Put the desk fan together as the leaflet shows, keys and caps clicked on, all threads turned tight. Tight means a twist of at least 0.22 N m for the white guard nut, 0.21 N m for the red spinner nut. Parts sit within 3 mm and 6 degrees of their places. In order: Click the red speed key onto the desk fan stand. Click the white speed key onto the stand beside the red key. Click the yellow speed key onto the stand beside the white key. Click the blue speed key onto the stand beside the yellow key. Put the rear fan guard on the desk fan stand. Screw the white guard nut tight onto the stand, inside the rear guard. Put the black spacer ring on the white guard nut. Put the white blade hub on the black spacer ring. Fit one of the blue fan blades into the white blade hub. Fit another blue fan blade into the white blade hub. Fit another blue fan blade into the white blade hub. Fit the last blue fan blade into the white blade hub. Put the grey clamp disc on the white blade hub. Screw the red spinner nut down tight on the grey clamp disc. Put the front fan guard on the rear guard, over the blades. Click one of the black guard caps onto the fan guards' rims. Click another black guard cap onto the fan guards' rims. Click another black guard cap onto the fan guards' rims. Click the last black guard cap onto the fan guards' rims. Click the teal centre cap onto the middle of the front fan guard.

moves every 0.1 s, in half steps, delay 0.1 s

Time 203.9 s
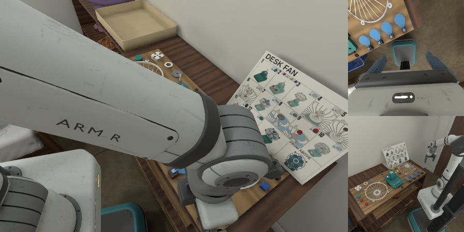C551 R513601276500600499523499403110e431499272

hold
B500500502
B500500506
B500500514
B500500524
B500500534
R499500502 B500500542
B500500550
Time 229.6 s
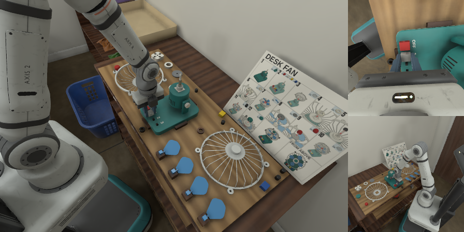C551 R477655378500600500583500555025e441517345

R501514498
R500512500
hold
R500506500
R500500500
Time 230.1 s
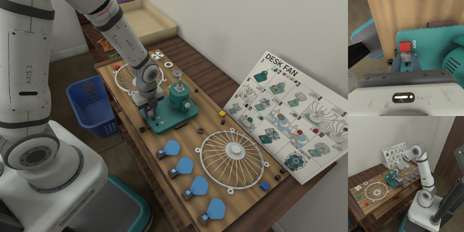C551 R477656378500600500583500555025e442517346

R500496500
R500492500
hold
hold
hold
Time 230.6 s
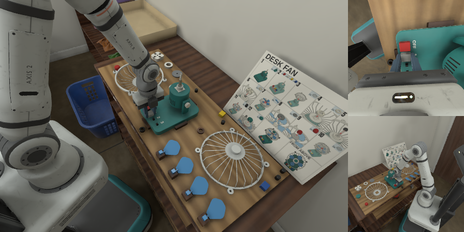C551 R477655378500600500583500555025e442517346

R500504500
R500512500
R500506500
R500500500500500500511
R500498500
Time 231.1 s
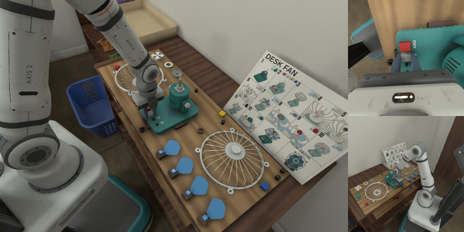C551 R477656378500600500583500555025e442517346

hold
hold
R501496498
R502480497
R509466494500500500503
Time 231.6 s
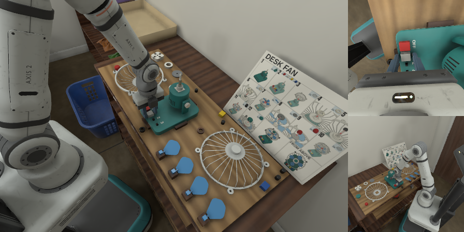C551 R477655378500600500583500555036e442517345

R528466483500498500500
R549474469500496500500
R570484457500496500500
R585490451500494500500
R593496453500494500500
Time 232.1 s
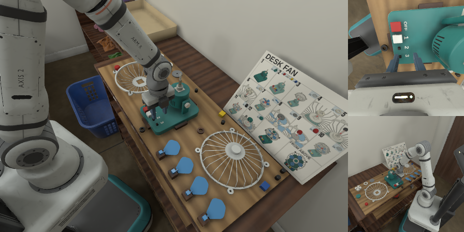C551 R490648370500600500582500558039e442515339

R597500461500494500500
R599504472498492499500
R603506483498492499500
R603510500498492499500
R601512516498492499500
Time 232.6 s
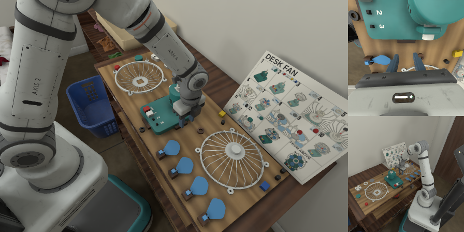C551 R520648362499600500577500564039e460524337

R597512534498494499500
R593512546501494498500
R586514555501492498500
R581514561500494497500
R571514561500494497500
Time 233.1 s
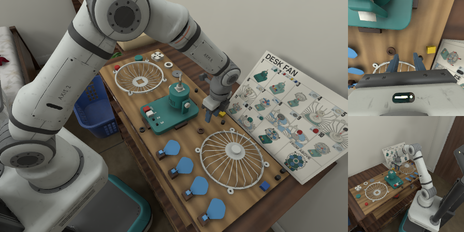C551 R545652375500600499573501569039e476539345

R559514555
R546512542500496500500
R531510531
R516506515
hold
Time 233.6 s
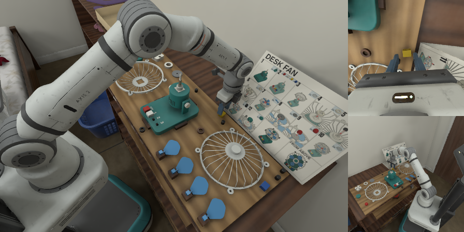C551 R556655385500600499571501571039e483550351

R500498500
hold
R500502500
R500516500
R500532500
R500534500
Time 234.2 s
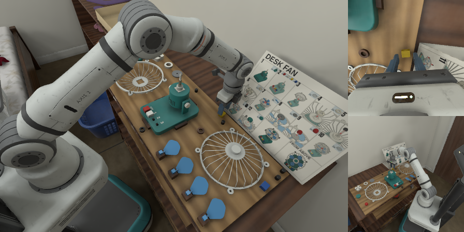C551 R556657385500600499571500571039e484552351

R498526499
R498512499
hold
hold
R500500500500500500461
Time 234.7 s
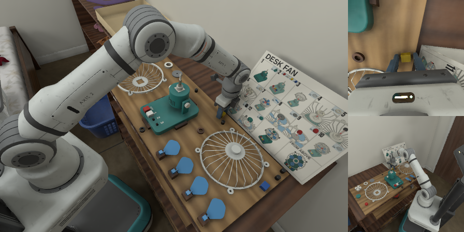C551 R556662385500600499571501571039e485554352

hold
hold
hold
hold
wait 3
R498476496
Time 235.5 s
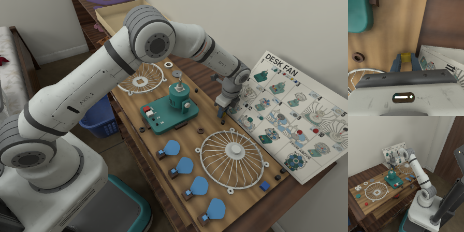C551 R556662385500600499571501571025e485554352

R491456488
R475448474501502498500
R458456456500504500500
R443464439499506502500
R432472434499506502500
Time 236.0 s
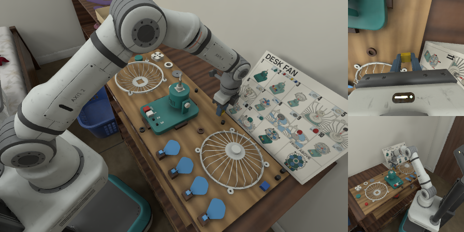C551 R551653379501600499572500570025e479544347

R424478435500506500500
R419484439500506500500
R411490448499508502500
R406494459499508502500
R400496477499508502500
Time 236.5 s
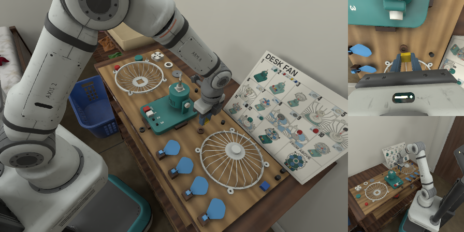C551 R530647363501600500576500565025e465527338

R398498493499508502500
R399502511499508502500
R399504524502508501500
R402506534502506501500
R408506538499506502500
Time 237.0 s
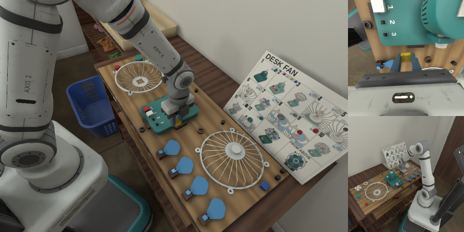C551 R502648362501600499581500559025e449517336

R422506537499506502500
R437508533502504501500
R456512525502504501500
R474512515
R488508506
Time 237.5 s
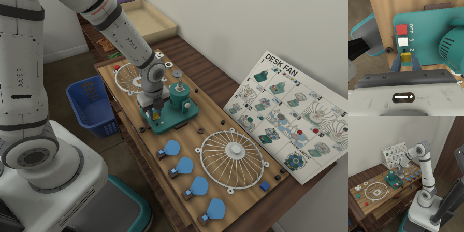C551 R482650371501600499584500555025e440515340

hold
R500500500
hold
hold
R500504500
R501510498
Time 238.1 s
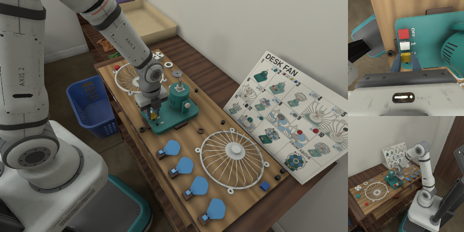C551 R481651372500600499584500555025e440515340

R501514498
R500512500
R500512500
R500514500
R499518502500500500500
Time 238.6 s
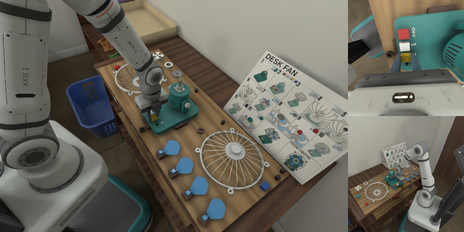C551 R481654372500600499584500555025e443517343

R500518500
hold
hold
R499506502
R499500502
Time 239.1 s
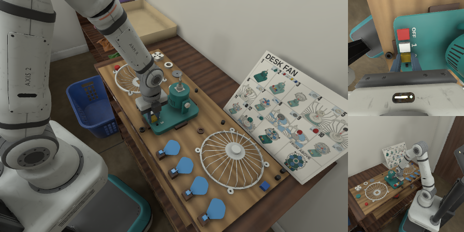C551 R481656372500600499584500555025e444517343

R499496502
R499494502
hold
hold
R499496502
R499498502500500500511
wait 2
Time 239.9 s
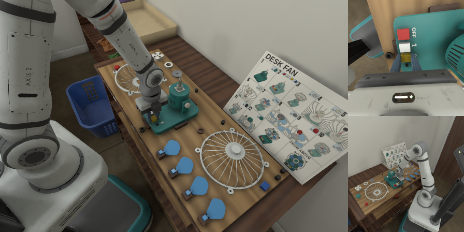C551 R481656372500600499584500555026e444517343

hold
R500496500
R500480500
R504464498500502500503
R514466491500512500500
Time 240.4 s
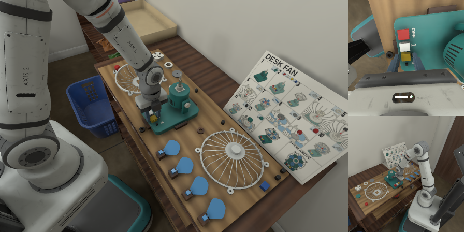C551 R481652372500600499584500554039e441515341

R529476482500526500500
R549482469500542500500
R564480458500556500500
R572478451500562500500
R576480449498566499500
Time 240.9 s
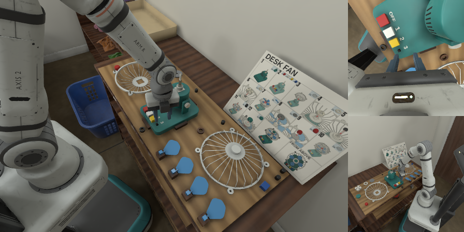C551 R495645363500600500599500515039e444515335

R576482449498568499500
R576482449498566499500
R576482449500566500500
R576484449500566500500
R576488449498566499500
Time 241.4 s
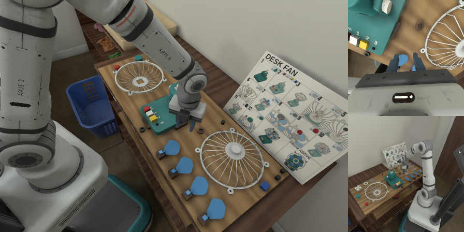C551 R514641350500600500591500458039e450517330

R576488449498566499500
R575488451498566499500
R576490449498568499500
R576492449500568497500
R576494449501566498500
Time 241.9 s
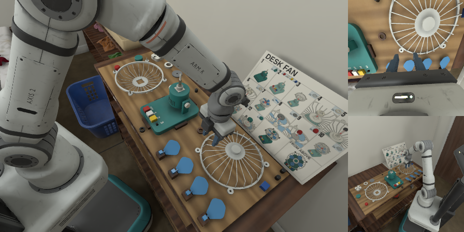C551 R535638336500600499548499412039e461522325

R575496451500566500500
R575498451500566500500
R576502449498566499500
R576506449498566499500
R577512451500566500500
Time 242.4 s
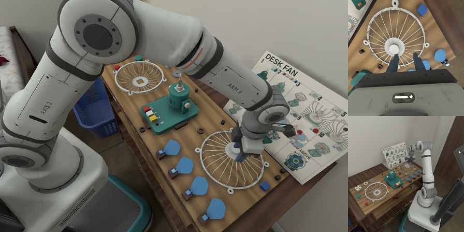C551 R555637322500600499486499401039e474531319

R576516449501568498500
R575526451500566497500
R571538453498562499500
R558550463500550500500
R540556473500536500500
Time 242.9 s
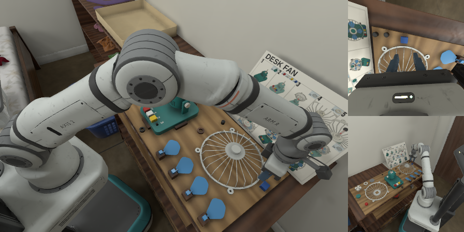C551 R575645309499600499432499427039e489547313

R522550484498522499500
R510540493500510497500
R503522500
hold
hold
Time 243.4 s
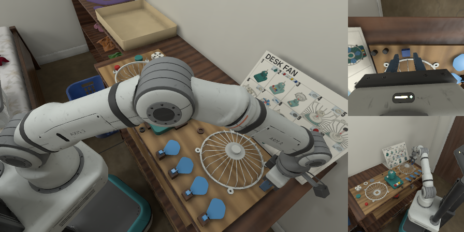C551 R580655306500600499422500437039e495557311

hold
R500518500500498500500
R501534498
R501536498500498500500
R500524500
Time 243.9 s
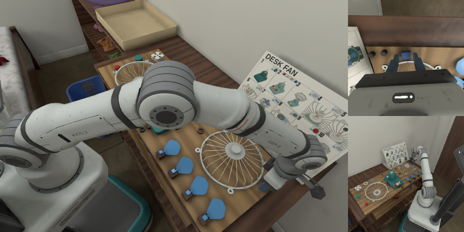C551 R580660306500600499423500437039e496559311

R497512500
R500504500
hold
R500498500500500500461
R500498500
hold
